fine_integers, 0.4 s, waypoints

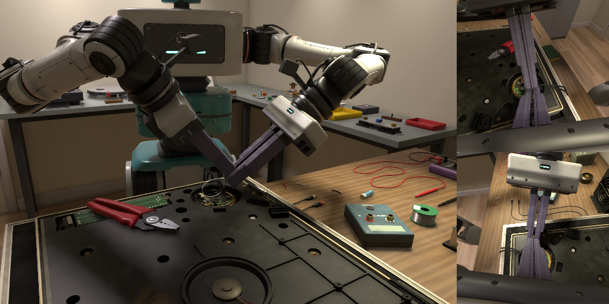R 514 23 192, -20 62 -76, 98 10 -18, 1. L 507 38 165, -4 -74 -67, -98 -10 17, 5. Base. Camera 1041 -98 401, -92 22 -32, 23 97 1
51352,2324,19167,-17177,-17864,-4309,67,50736,3835,16528,18374,-15425,6348,471,0,0,0

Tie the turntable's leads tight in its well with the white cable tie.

52663,365,22919,-16762,-17155,-5147,7,50846,3468,15733,19848,-17162,3820,26,-22,-1,0
